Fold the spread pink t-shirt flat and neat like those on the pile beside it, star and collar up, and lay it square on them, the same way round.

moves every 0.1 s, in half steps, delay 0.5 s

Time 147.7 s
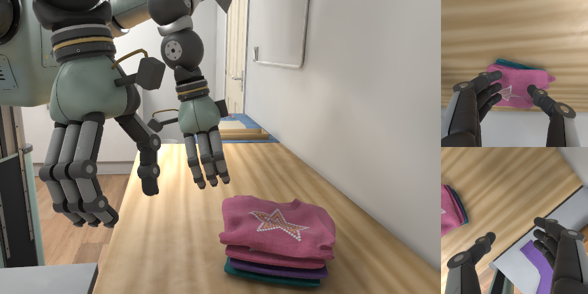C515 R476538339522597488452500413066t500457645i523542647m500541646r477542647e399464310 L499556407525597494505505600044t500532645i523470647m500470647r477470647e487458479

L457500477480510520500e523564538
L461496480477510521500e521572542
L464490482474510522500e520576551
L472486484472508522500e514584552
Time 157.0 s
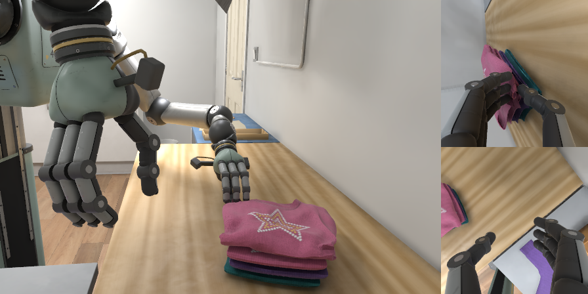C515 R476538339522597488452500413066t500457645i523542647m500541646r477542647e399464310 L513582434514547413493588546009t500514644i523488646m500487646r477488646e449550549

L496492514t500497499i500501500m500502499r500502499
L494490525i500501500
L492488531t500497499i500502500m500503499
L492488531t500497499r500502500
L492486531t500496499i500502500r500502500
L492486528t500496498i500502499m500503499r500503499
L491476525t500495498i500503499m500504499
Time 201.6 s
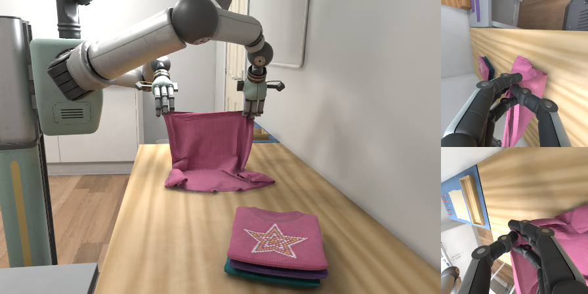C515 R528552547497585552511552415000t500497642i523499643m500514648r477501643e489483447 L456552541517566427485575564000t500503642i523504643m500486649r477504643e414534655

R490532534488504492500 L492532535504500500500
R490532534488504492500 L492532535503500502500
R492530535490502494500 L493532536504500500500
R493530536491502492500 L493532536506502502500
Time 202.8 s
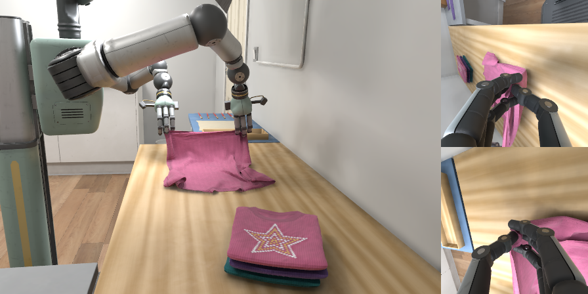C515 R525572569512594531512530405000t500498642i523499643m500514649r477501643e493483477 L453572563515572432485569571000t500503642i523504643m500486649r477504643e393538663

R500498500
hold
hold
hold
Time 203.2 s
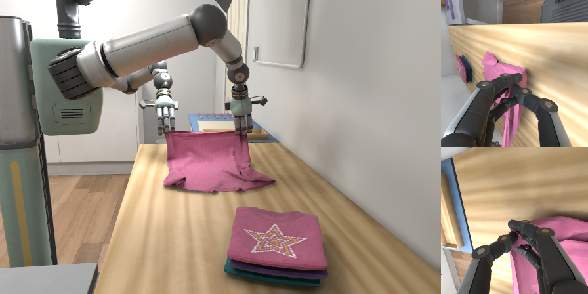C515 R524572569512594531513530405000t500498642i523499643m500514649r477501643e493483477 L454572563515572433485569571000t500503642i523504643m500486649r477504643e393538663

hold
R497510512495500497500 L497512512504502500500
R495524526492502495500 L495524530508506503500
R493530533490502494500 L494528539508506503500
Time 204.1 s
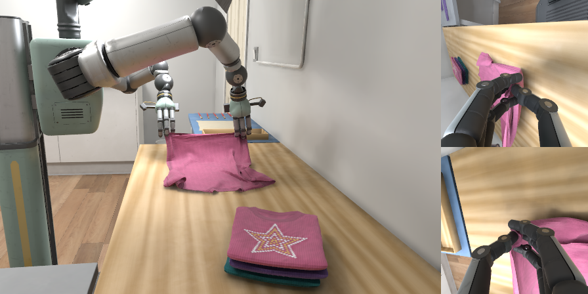C515 R524577574516596525513523404000t500498642i523499643m500514649r477501643e492485485 L453577569512576436486565575000t500503642i523504643m500486649r477504643e392537663

R495528534490500494500 L493526536509504501500
R494526532490502494500 L495526534509504501500
R494522527490502494500 L494520527509504501500
R497514524493500496500 L496512521507502500500e498486503
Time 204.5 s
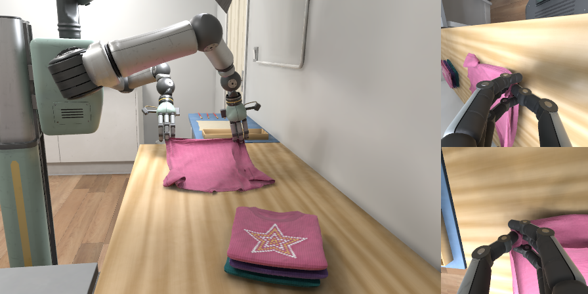C515 R523583582521596517513515402000t500498642i523499643m500514649r477501643e489487500 L452584577509580440488560579000t500503642i523504643m500486649r477504643e388535665

R496510521494500498500 L495508518507500500500e498482503
R497510519494500498500 L494506520508500503500e498484503
R496510521492500497500 L494508520508500503500e501486503
R495510518492500497500 L495508518509500501500e502492501
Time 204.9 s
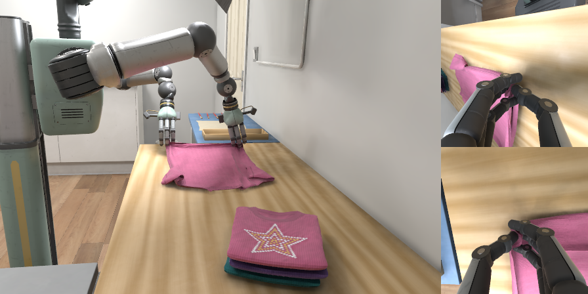C515 R522589590525596510513507401000t500498642i523499643m500514649r477501643e484492514 L451589585507583445490556582000t500503642i523504643m500486649r477504643e386533666

R495504511 L496504509e502492501
Le502494501
hold
hold
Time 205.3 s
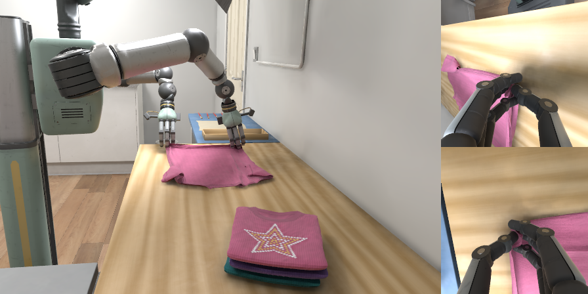C515 R522591594526597505513502401000t500498642i523499643m500514649r477501643e479496524 L450591589506586449489552585000t500503642i523504643m500486649r477504642e385530667

L498498499
hold
hold
hold
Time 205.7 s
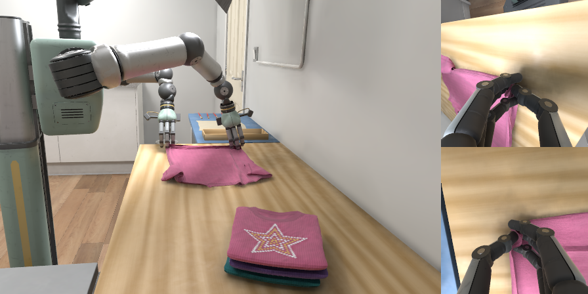C515 R521592595526596503513500401000t500498642i523499643m500514649r477501643e477497527 L450592591506587451489550586000t500503642i523504643m500486649r477504642e385528667

hold
hold
Rt500507496i500502500m500486494r500500501 Lt500491495i500498501m500516494r500498501
Rt500499500i500507502m500491496r500505502 Lt500500499i500492502m500509496r500491502
Rt500491502i500512503m500496498r500509503 Lt500508502i500486504m500503498r500485504
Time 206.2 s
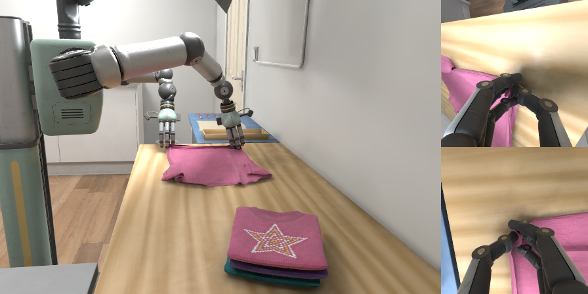C515 R521592596526596503513500401000t500498642i523499643m500514649r477501643e477497527 L450592591506587451489550586000t500503642i523504643m500486649r477504642e385528667

Rt500489503i500511503m500498498r500510503 Lt500510503i500487503m500502498r500486504
Rt500489503m500498498r500509502 Lt500510503m500501498r500489503
R499498497499500502500 Lr500495501
Rt500497501r500502501 Lt500503501r500498500
Ri500501500m500501500 Lt500501500i500499500m500499500
Rt500497499i500504500m500504500r500503500 Lt500503500i500496500m500496501r500496500
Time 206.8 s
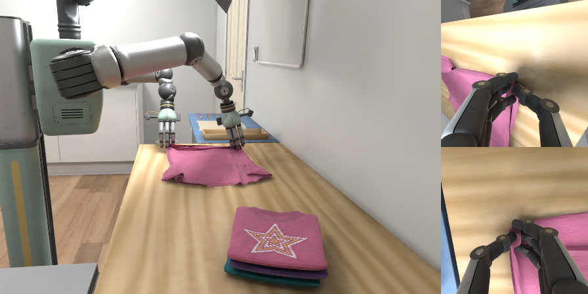C515 R521592596526596503513500401003t500491644i523509646m500512647r477508646e477497527 L450592591506587451489550586002t500509643i523492646m500488647r477493646e385528667

Ri500504500 Li500496500
R497498498 Lt500503500m500497500
Rt500499500 Li500498500
hold
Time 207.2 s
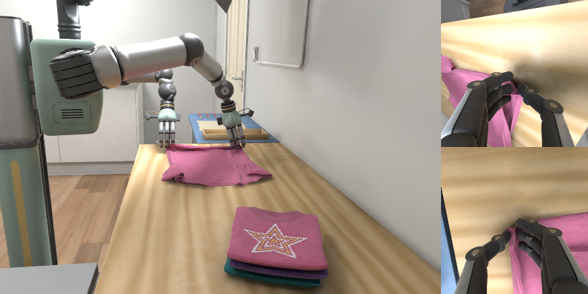C515 R521592596526597503513499401009t500485645i523512646m500512646r477513647e476498527 L450592591506587451489550586008t500514645i523488647m500488646r477488647e385528667

Rt500499500i500501500m500502500r500501500
R499496497t500496500i500504500m500505500r500504500 L498496503504496500500t500504500i500496500m500496500r500497500
R498492499t500499500i500501500m500501500r500501500 L498494511509492501500t500501500i500499500m500499500r500499500
R497488501t500496500i500504500m500503500r500504500e500508504 L497492515511492502500t500503500i500497500m500497500r500497500e502484504
R497488501t500499500i500501500m500501500r500501500 L495492516511490502500t500501500i500499500m500499500r500499500e503478502
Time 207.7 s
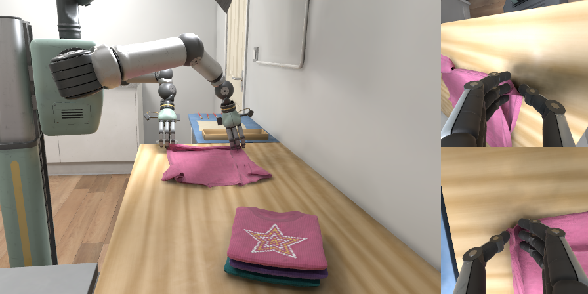C515 R521592596526597503513499401015t500483645i523516646m500515646r477515647e476498527 L450592591506587451489550586015t500517645i523484647m500485646r477484647e385528667

R500490500t500496500i500504500m500504500r500505500 L495492516512490503500t500504500i500497500m500496500r500496500e503478502
R497490501t500499500i500501500m500501500r500501500 L496490514513492501500t500501500i500500501m500499500r500499500e504486500
R498484499506500499500t500496500i500504500m500504500r500504500 L497482512t500503500i500497500m500497500r500497500e506478502
R498476496513500499500t500499500i500501500m500501500r500501500 L496474509503504502500t500500499i500499500m500500501r500500499e502474501
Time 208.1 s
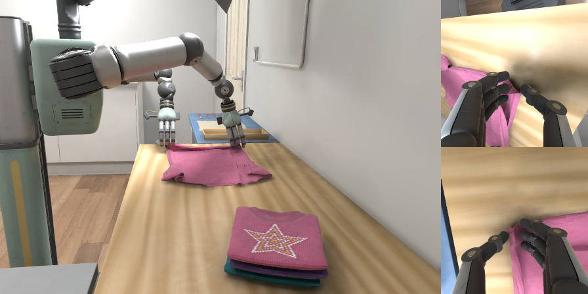C515 R521590596525597503513500401021t500480645i523519647m500519646r477518647e476498527 L450591594507590456484544588019t500520645i523482647m500482646r477482647e385527667

R500470493515502498500t500496500i500504500m500504500r500504500 L497468508502508501500t500504500i500496500m500497500r500497500e503470502
R499468494515500498500t500499500i500501500m500501500r500501500 L498466506500510500500t500501500i500500499m500499500r500499500e501470503
R498468496515500498500t500496500i500504500m500504500r500504500 L499466509500508500500t500504500i500497500m500497500r500496500e499470502
R499468497517500499500t500493500i500506500m500506500r500506500 L498468511500508500500t500506500i500494500m500494500r500494500e497466501
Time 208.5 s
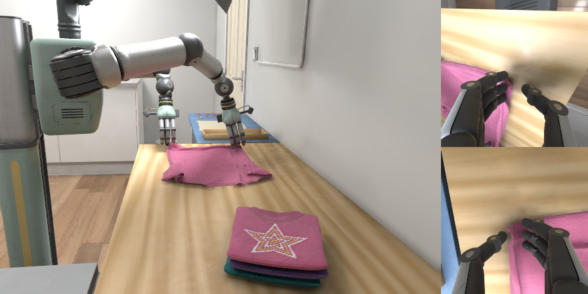C515 R521589597526597504513501401025t500478645i523521647m500521646r477521647e476497527 L449589597509593463480538590024t500522645i523480647m500480646r477480647e385522667

R499478497513500499500t500490500i500509500m500509500r500509500 L498478506500506500500t500509500i500490500m500491500r500491500
Rt500491500i500509500m500509500r500509500 L499488502t500511500i500489500m500489500r500490500
Ri500506500 L498496499t500508500
hold
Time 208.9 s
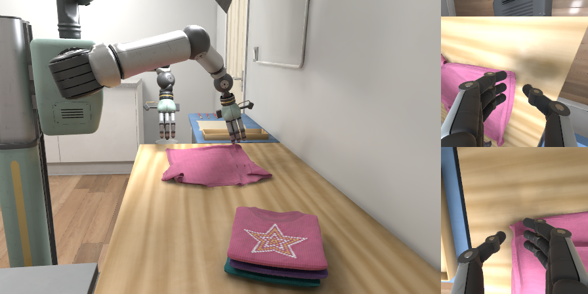C515 R521582597527595515513512402031t500475645i523524647m500524646r477524647e482491517 L449582599506593463485537592028t500524645i523478646m500478647r477478647e384515668

hold
hold
R499498494
R498500492 L499498494
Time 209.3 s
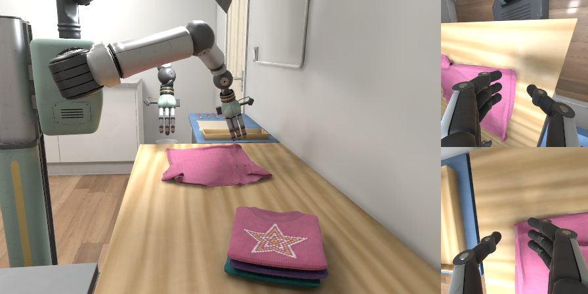C515 R521579597528594521513518402050t500466645i523533647m500533646r477533647e484490512 L449579601505593463488538592048t500534645i523467647m500467647r477468647e384512668

hold
hold
hold
R500496481504500500500 L503496499500506500500t500501500r500499500
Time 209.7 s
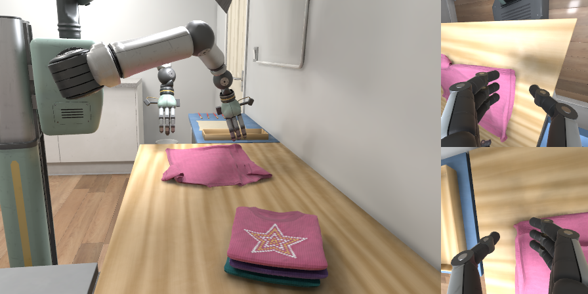C515 R521580597528594520513517402052t500465645i523534647m500534646r477534647e484490512 L449579600505593463488537592052t500536645i523466647m500466647r477466647e384512668

R501494465509502501500 L507492500500510500500i500499500m500499500e514486497
R505492456512502500500 L508490498500512500500e513480499
R503494454512500500500 L507490497500512500500t500502500r500499500e513482499
R503494454509500501500 L506490499500512500500i500499500m500499500
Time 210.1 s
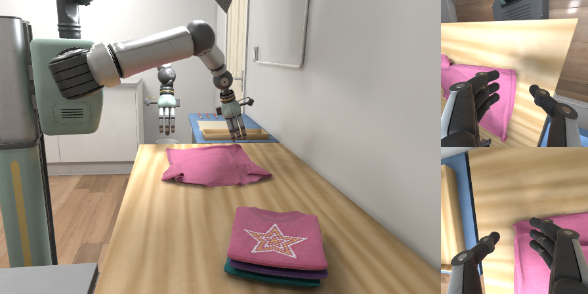C515 R521580596528594520513517402052t500465645i523534647m500534646r477534647e485490512 L449579600505593463488537592052t500536645i523466647m500466647r477466647e384512668

R502496456509500501500 L504490500500510500500r500498500
R503496454509500501500 L506492499501510498500i500499500m500499500e515486495
R503496454511500502500 L507490497501510498500t500501500i500498500m500498500e516480494
R504494453511500502500 L507490497500512500500e519482493
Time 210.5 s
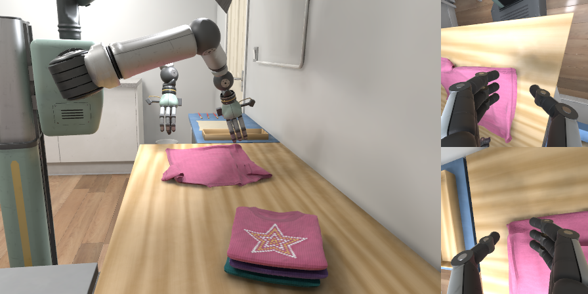C515 R522579588528592527512525404052t500465645i523534647m500534646r477534647e490489499 L450578600502593462495538592053t500536645i523465647m500465647r477465646e387509667

R504496453511500502500 L506490499500512500500t500501500r500499500e515484495
R505494456509500501500 L506490499500510500500t500501500e517482492
R502496456509498501500 L506490499500510500500t500502500i500499500m500499500r500499500e517480492
R503496454509498501500 L507492500500510500500e516482494
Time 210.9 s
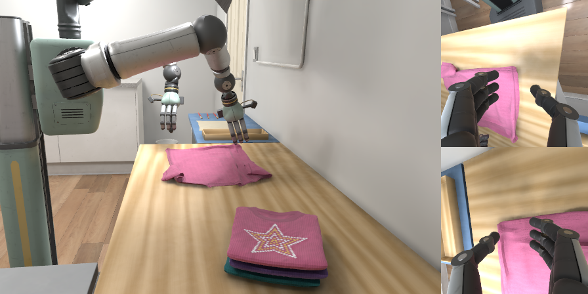C515 R523578578527590534512532406052t500465645i523534647m500534646r477534647e494488485 L452576601499593462504538593056t500538645i523464646m500464647r477464646e389506666

R503496454509502504500 L507490497500512500500t500501500e520482491
R502492456504510505500 L505492496504518498500e525476487
R501488458498516506500 L504494493507522497500e530466483
R498486458496520507500 L504494493507526497500e532462480
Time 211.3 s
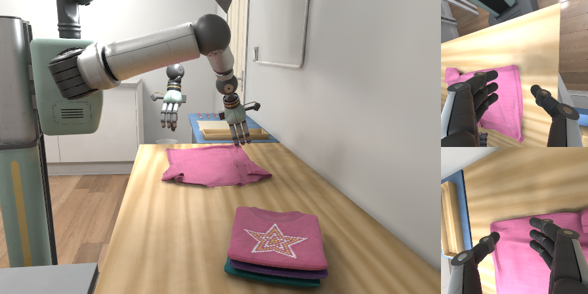C515 R524577568526587541512539409052t500465645i523534647m500534646r477534647e495490470 L454574601496593462512538592058t500539645i523463646m500463647r477463646e392502665

R498486458496522507500 L504492493507526497500e530460479
R500486460496522507500 L504492493507526497500e528460478
R500486460497522508500 L504494493507526497500e531468477
R498486458497522508500 L506494494507526497500e530468476
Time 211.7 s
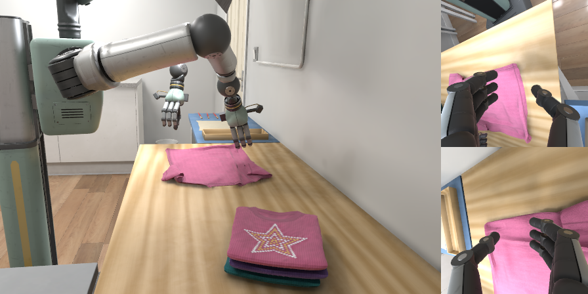C515 R524576559526588540502541409052t500465645i523534647m500534646r477534647e494490460 L455573600491594466525535590058t500539645i523463646m500463647r477463646e396496663

R498488458496522507500 L503494495507526497500e526464474
R498488458495520508500 L503494495506524499500
R500486460495522508500 L502494494506524499500
R502490468496528509500 L502496494505518496500
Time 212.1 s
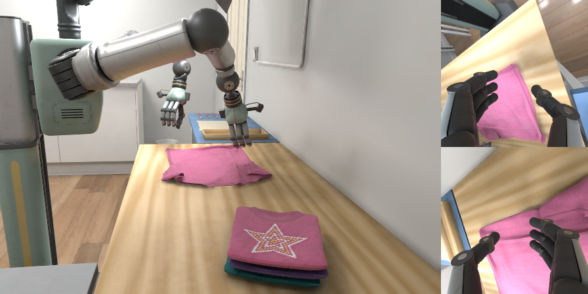C515 R524573550528590534485539409052t500465645i523534647m500534646r477534647e493488456 L456572599487595473544530585058t500539645i523463646m500463647r477463646e402488659

R502492475497532512500 L500496496506514494500
R501492479497534512500 L498498496505512496500
R501492479497534512500 L499498494503510495500
R502492478496534514500 L499498494503510495500
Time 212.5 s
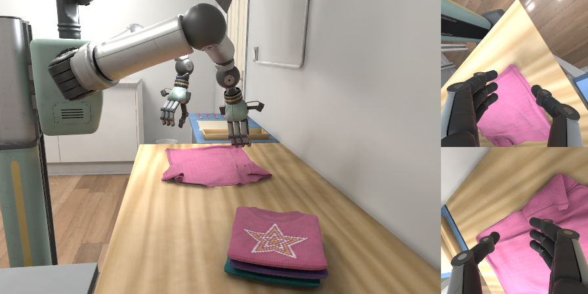C515 R525571541527593526467534412052t500465645i523534647m500534646r477534647e491486452 L457571599484597479559526576058t500539645i523463646m500463647r477463646e407482654

R502492478496534514500 L498498496505510496500
R502492478497536512500e497486515 L498500496505510496500
R501494477497536512500e492472516 L499500494503510495500
R501492479497534512500e495480516 L498498496503510495500
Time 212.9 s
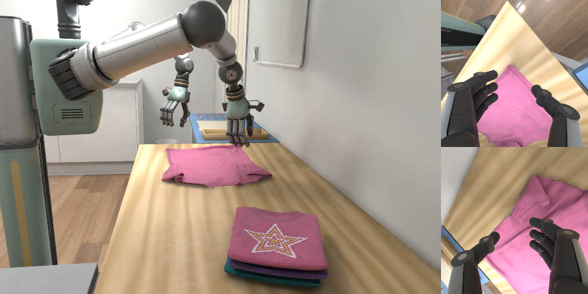C515 R525569537524595518446529421052t500465645i523534647m500534646r477534647e491485454 L457571598486598483565522572058t500539645i523463646m500463647r477463646e408481652

R501492479497534512500e496484514 L498498496505510496500
R502494478497534515500e495482516 L499498494505510496500
R503492476497534515500e497488512 L499498494503510495500
R502492475497534512500e500494512 L498498496503510495500
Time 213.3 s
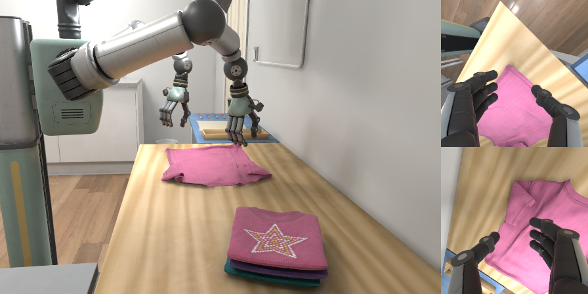C515 R526568532518598510424521438052t500465645i523534647m500534646r477534647e490481456 L458571597488598487572518568058t500539645i523463646m500463647r477463646e409479651

R502492478497534512500e496488514 L498498496505512496500
R502494478497534512500e496490514 L498498496505512496500
R502494478497532512500 L498500496502510497500
R500496486497520508500 L499500497501506498500e504492493
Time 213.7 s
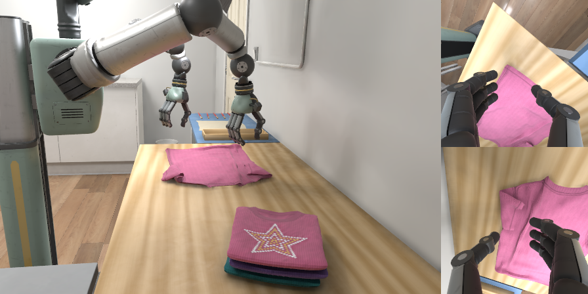C515 R527567527509600504408510463052t500465645i523534647m500534646r477534647e489478458 L457571597491599491578513562058t500539645i523463646m500463647r477463646e410478650

hold
R498498499
hold
hold
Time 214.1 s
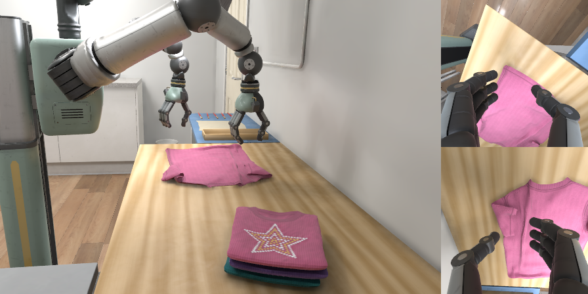C515 R527566522501600500401501485052t500465645i523534647m500534646r477534647e489476460 L457571596493600495582509556058t500539645i523463646m500463647r477463646e411477649

hold
R497498501 L497498501
R496498502 L496498502
hold
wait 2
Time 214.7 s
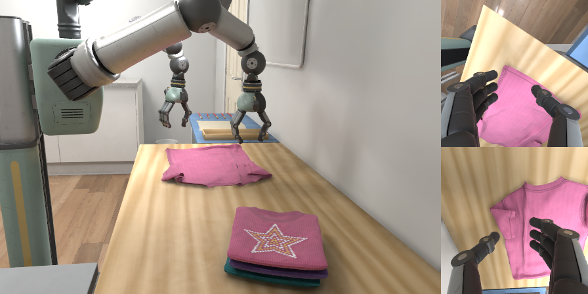C515 R527566522500600500401500487052t500465645i523534647m500534646r477534647e489476460 L458571596493600495583509555058t500539645i523463646m500463647r477463646e411476648

R502504501501500498500t500498500i500502500m500501500r500501500 L508502477501504498500
R506510506500500496500 L516506456502510497500
R508514505502500494500t500496500i500503500m500503500r500503500 L519508448502512497500
R508512505502500494500t500498500i500501500m500502500r500502500 L520508451501512498500
R506510506502500494500t500496500i500503500m500504500r500504500 L521506449501512498500
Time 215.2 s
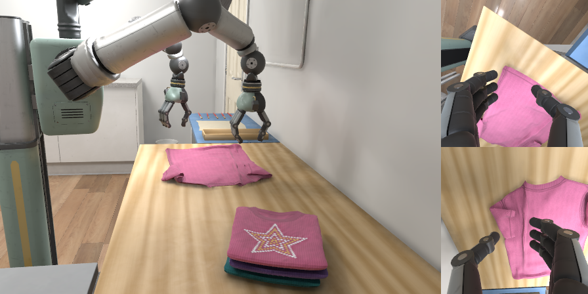C515 R527565522500600500401500487052t500465645i523534647m500534646r477534647e489476460 L457571596493600495583509555058t500539645i523463646m500463647r477463646e410476649

R506510506502500494500t500498500i500502500m500502500r500502500 L518506450500512496500
R506512506502500494500t500496500i500504500m500504500r500504500 L517508451500510496500
R506512506502500494500t500498500i500502500m500501500r500501500 L520506451500510496500e538496455
R506512506502500494500t500496500i500504500m500504500r500504500 L520506451501512498500
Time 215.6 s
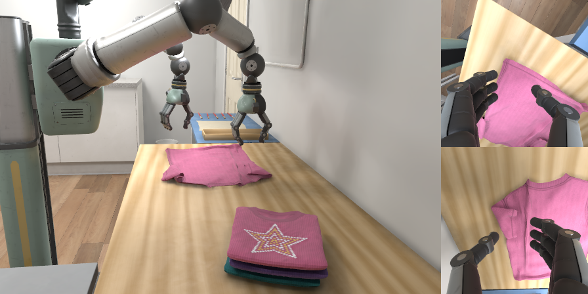C515 R529568523503600500401503487056t500462645i523536647m500536646r477536647e490477461 L461572588494600497587507549058t500539645i523463646m500463647r477463646e419475642

R507512504502500494500t500498500i500501500m500501500r500501500 L520506451501512498500
R507512507502500494500t500495500i500504500m500505500r500505500 L520508451500512496500
R507512507500500493500t500498500i500501500m500501500r500501500 L519508453500512496500
R506512506t500496500i500505500m500504500r500504500 L518506450499512497500
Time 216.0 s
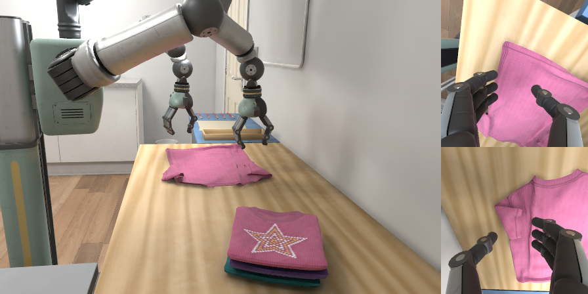C515 R531571525508600501401508487062t500459645i523539647m500539646r477539647e490479461 L466574576496600498591504541058t500539645i523463646m500463647r477463646e428475634

R506510506500500496500t500499500i500502500m500501500r500501500 L518506450501512498500
R506510506502500494500t500496500i500505500m500505500r500505500 L520508451502512497500
R506512506502500494500t500496500 L519508453500512496500
R502512504500500496500 L517510454499508497500
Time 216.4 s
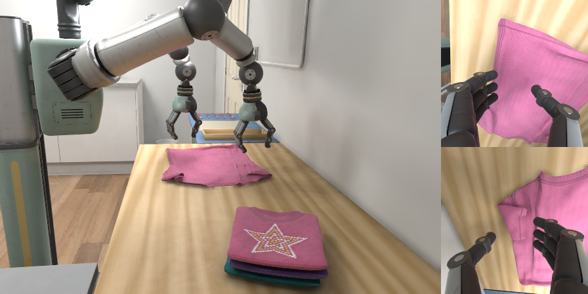C515 R533574526513599502402513487069t500456645i523542647m500543646r477542647e491481462 L471576565498600499595502532058t500539645i523463646m500463647r477463646e435475624

R498512503 L515512458500506500500e521506456
R496512502 L514514459500504500500
R497512501 L516514460500504500500
R497512501 L516514460500504500500
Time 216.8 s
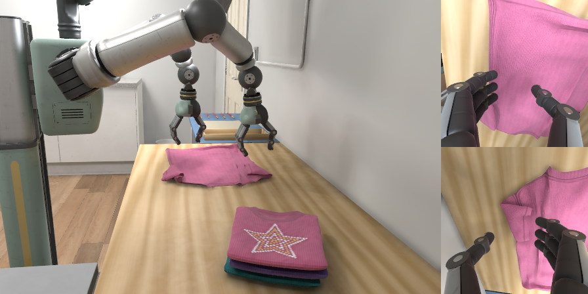C515 R535577528516599503402516487074t500454645i523546647m500545646r477545647e492482463 L475578555499600500597501525058t500539645i523463646m500463647r477463646e442476614

R499512502 L514514459498504499500
R497512501 L514512459498504499500
R497512501 L514512459500504500500
R497512501 L514514459500504500500
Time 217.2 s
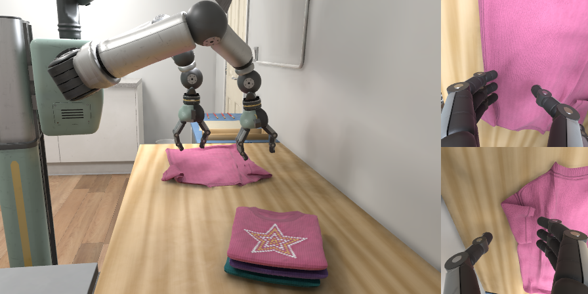C515 R535580528517599503402517487078t500451645i523547647m500547646r477547647e492484463 L479581546499600500598500520058t500539645i523463646m500463647r477463646e446478604

R497514501 L516514460500504500500
R497512501 L516512460498504499500
R497510501 L514514464498504499500
R497506501 L507516478
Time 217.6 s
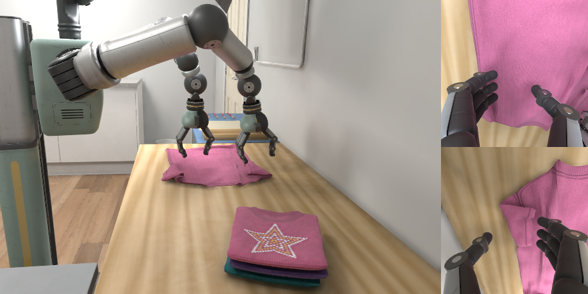C515 R535583528517599503402517487078t500451645i523547647m500547646r477547647e493485463 L483584536499600500598501517058t500539645i523463646m500463647r477463646e450481595

L500518493
L499520502
L498518503
L497510501
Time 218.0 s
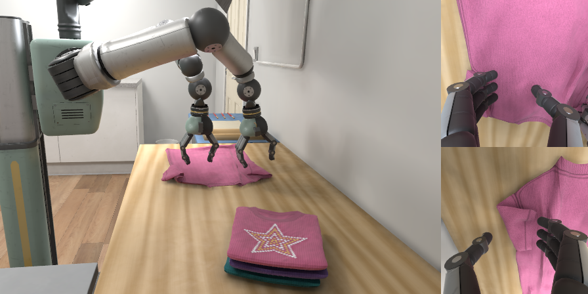C515 R535586528517599503402517487078t500451645i523547647m500547646r477547647e494487464 L486587527499600500599501514058t500539645i523463646m500463647r477463646e452485586

L497502501
hold
hold
hold
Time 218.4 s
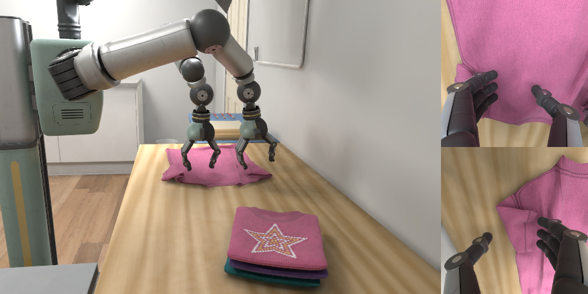C515 R535587528517599503402517487078t500451645i523547647m500547646r477547647e494487464 L487592525499600500599501514058t500539645i523463646m500463647r477463646e453488584

L497498501
hold
R498496503
hold
hold
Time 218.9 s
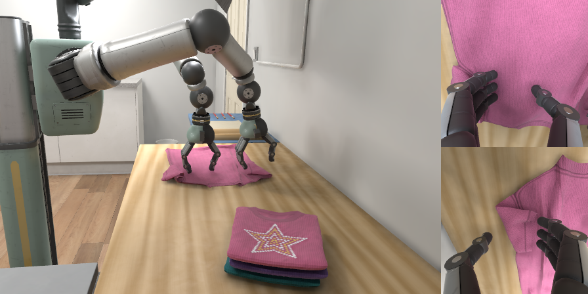C515 R535587528517599503402517487078t500451645i523547647m500547646r477547647e494487464 L487593525499600500599501514058t500539645i523463646m500463647r477463646e453488584

hold
L497500501
L497502501
L497504501
L499504502
L499504502
L497504501
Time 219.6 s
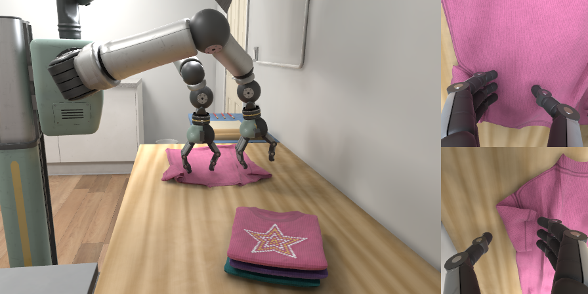C515 R535587528517599503402517487078t500451645i523547647m500547646r477547647e494487464 L487593525499600500599501514058t500539645i523463646m500463647r477463646e453488584

L497504501
L496504502
L496506502
Lr500499500
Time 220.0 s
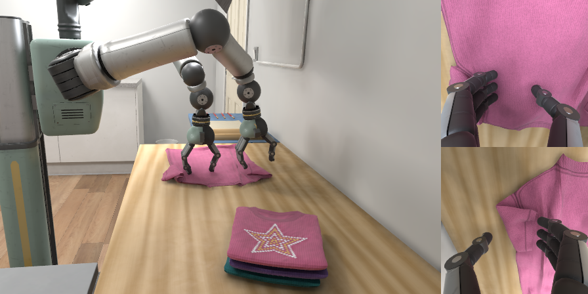C515 R535587528517599503402517487078t500451645i523547647m500547646r477547647e494487464 L487594525499600500599501514058t500539645i523463646m500463647r477463646e454489584

L497504501
hold
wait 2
R498504499 Lt500501500
R498512499 Li500499501m500499500r500499501
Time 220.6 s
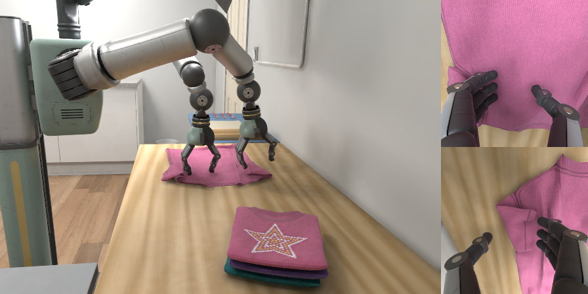C515 R535587528517599503402517487078t500451645i523547647m500547646r477547647e494487464 L487595525499600500599501514058t500539645i523463646m500463647r477463646e454489584

R498514499e503504507
R498514499
R498512499 Lr500498500
R497512498 Li500499500
R498506499
hold
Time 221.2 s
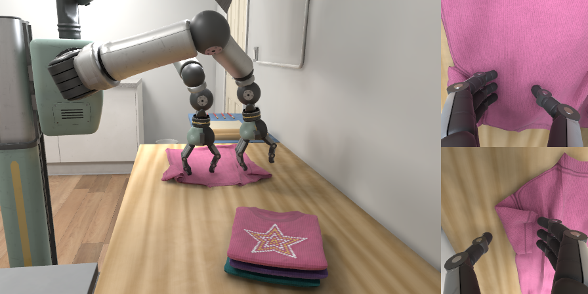C515 R535589528517599503402517487078t500451645i523547647m500547646r477547647e494488464 L487595525499600500599501514059t500539645i523462647m500462646r477463647e454489584

R497498501498500499500
R497498501
hold
hold
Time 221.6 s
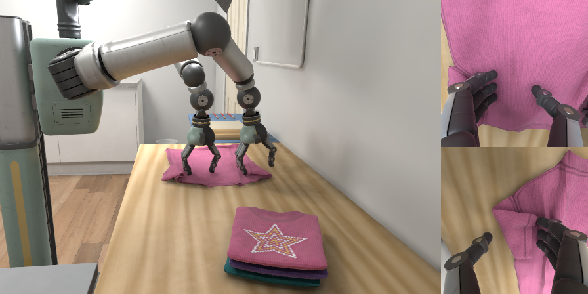C515 R535592528517599503402517487078t500451645i523547647m500547646r477547647e495489464 L487595525499600500599501514059t500539645i523462647m500462646r477462647e454489584

R499500502
R499502502
Ri500499500m500499500r500499500
R505500503 Lr500499500
